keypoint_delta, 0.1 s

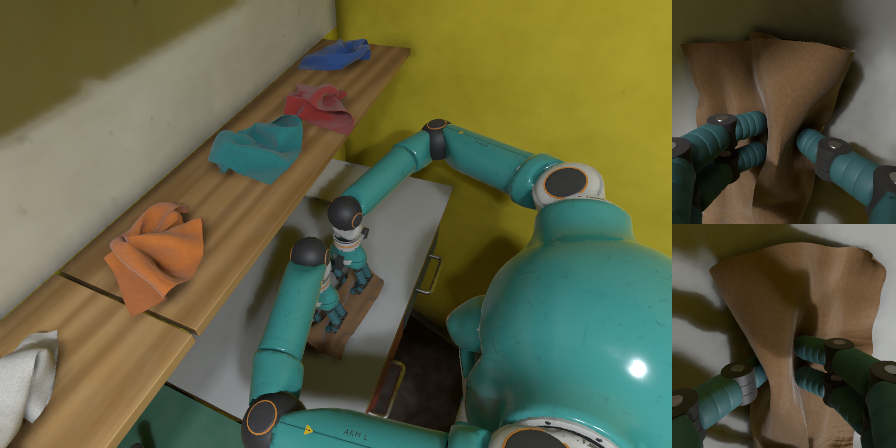R -25 807 585, 0 100 -3, 86 -1 -51, 12, tips 0 -15 144, 12 15 145, -12 15 145. L -88 806 486, 1 100 1, -87 0 49, 19, tips 0 17 144, 12 -19 146, -12 -19 146. Base. Camera 1659, -5 71 70, 100 7 0

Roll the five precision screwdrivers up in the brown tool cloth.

R500500500504500498496500503t500502499i500497500m500497500 L500500500506500497494500503t500497499i500502499m500503499 B500500500
